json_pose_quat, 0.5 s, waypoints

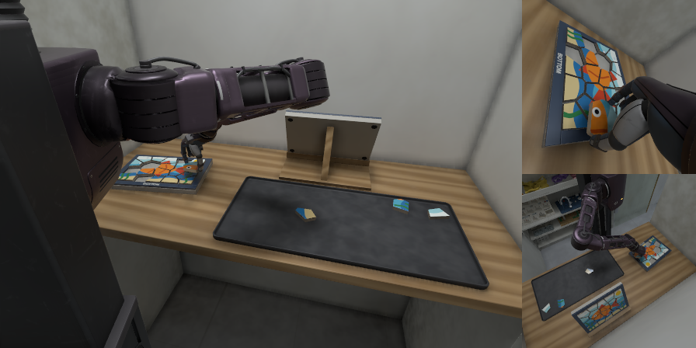R 436 -124 886, 1 1 -100, 68 74 1, 34, tips 12 8 104, 13 72 106, 6 38 53, -8 35 47, -18 35 43. Base. Camera -356 -315 1307, 87 -1 -50, -2 -100 0
{"arm": {"position": [0.436, -0.124, 0.886], "rotation": [0.002, 0.363, 0.932, 0.005], "gripper": 0.034, "thumb": [0.012, 0.008, 0.104], "index": [0.013, 0.072, 0.106], "middle": [0.006, 0.038, 0.053], "ring": [-0.008, 0.035, 0.047], "little": [-0.018, 0.035, 0.043]}, "base": [0.000, 0.000, 0.000]}

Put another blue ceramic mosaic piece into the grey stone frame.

{"arm": {"position": [0.500, 0.009, 0.881], "rotation": [0.002, 0.175, 0.985, 0.007], "gripper": 0.019, "thumb": [0.013, 0.019, 0.104], "index": [0.013, 0.061, 0.105], "little": [-0.018, 0.034, 0.044]}}
